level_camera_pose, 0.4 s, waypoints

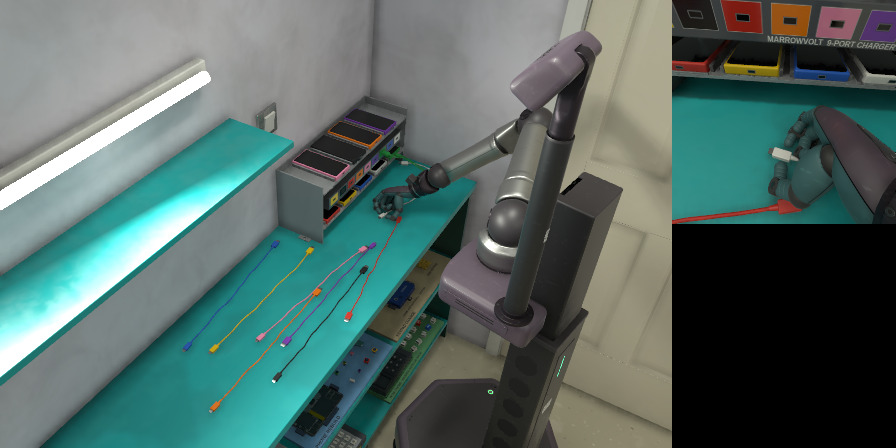R 164 1368 1671, -40 84 -37, -69 0 73, 11, tips 18 28 106, 18 65 108, 6 43 74, -10 40 66, -22 39 59. Base. Camera 2165, 1 64 77, 100 -1 0
R541842668460584463431500573011t500500500i500500500m500500500r500500500l500500500 B500500500

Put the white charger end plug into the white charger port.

R541843668460584463431500573004t499505500i500495500
